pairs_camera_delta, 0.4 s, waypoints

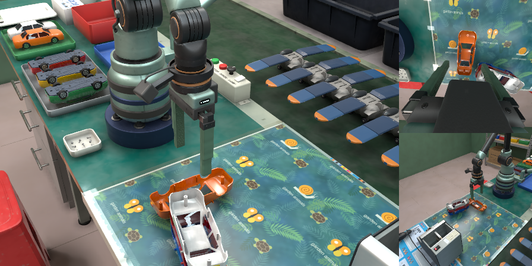R -13 36 753, 0 81 58, 51 50 -70, 80. Camera 581, -1 -82 -58

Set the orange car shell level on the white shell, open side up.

position x=+1 y=+68 z=+46
